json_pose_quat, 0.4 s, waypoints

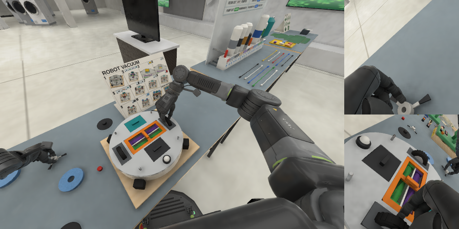R 457 -65 934, -1 2 -100, -54 84 2, 5, tips 16 33 124, 16 60 126, 7 46 63, -10 43 56, -22 42 51. L 402 485 837, 0 0 -100, -91 -42 0, 9, tips 15 -31 124, 16 -66 125, 6 -43 70, -10 -40 62, -21 -39 56. Base. Head -11 46. Camera 91 -14 1380, 65 -14 -75, -20 -98 1
{"right": {"position": [0.457, -0.065, 0.934], "rotation": [0.001, -0.281, 0.960, 0.013], "gripper": 0.005, "thumb": [0.016, 0.033, 0.124], "index": [0.016, 0.060, 0.126], "middle": [0.007, 0.046, 0.063], "ring": [-0.010, 0.043, 0.056], "little": [-0.022, 0.042, 0.051]}, "left": {"position": [0.402, 0.485, 0.837], "rotation": [0.001, 0.843, -0.537, 0.001], "gripper": 0.009, "thumb": [0.015, -0.031, 0.124], "index": [0.016, -0.066, 0.125], "middle": [0.006, -0.043, 0.070], "ring": [-0.010, -0.040, 0.062], "little": [-0.021, -0.039, 0.056]}, "base": [0.000, 0.000, 0.000], "head": [-0.201, 0.800]}

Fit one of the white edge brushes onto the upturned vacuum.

{"right": {"position": [0.456, -0.065, 0.926], "gripper": 0.000, "thumb": [0.018, 0.050, 0.118], "index": [0.018, 0.042, 0.119], "middle": [0.007, 0.046, 0.062], "ring": [-0.010, 0.043, 0.055], "little": [-0.021, 0.041, 0.051]}, "left": {"position": [0.402, 0.485, 0.838], "gripper": 0.000, "thumb": [0.017, -0.043, 0.120], "index": [0.017, -0.053, 0.121], "middle": [0.006, -0.043, 0.065], "ring": [-0.010, -0.040, 0.058], "little": [-0.020, -0.039, 0.053]}}
